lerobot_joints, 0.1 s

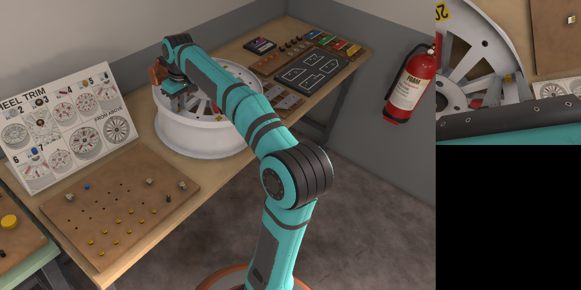R joints 13 -1 96 0 85 -19, 628 -136 169, 0 0 -100, -10 99 0, 28. Base. Camera -105 459 919, 48 -53 -70, -69 -72 8
{"j1.pos": 13.4, "j2.pos": -1.5, "j3.pos": 96.3, "j4.pos": -0.1, "j5.pos": 85.0, "j6.pos": -19.1, "grip.pos": 25, "forward.pos": 0.0, "left.pos": 0.0, "turn_left.pos": 0.0}

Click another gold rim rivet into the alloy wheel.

{"j1.pos": 13.5, "j2.pos": -1.4, "j3.pos": 95.9, "j4.pos": -0.1, "j5.pos": 85.4, "j6.pos": -19.2, "grip.pos": 25, "forward.pos": 0.2, "left.pos": 0.0, "turn_left.pos": 0.0}
